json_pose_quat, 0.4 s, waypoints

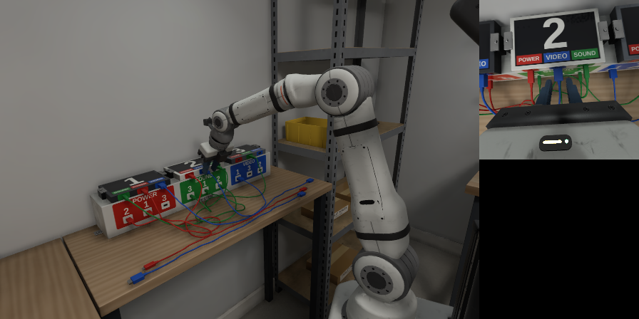R 632 -176 139, 48 -20 -85, -38 -93 0, 28. Camera 94 611 481, 44 -84 -31, -89 -45 -5
{"arm": {"position": [0.632, -0.176, 0.139], "rotation": [0.054, 0.945, -0.184, 0.267], "gripper": 0.028}}

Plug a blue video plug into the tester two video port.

{"arm": {"position": [0.547, -0.220, 0.164], "rotation": [0.098, 0.910, -0.306, 0.263]}}
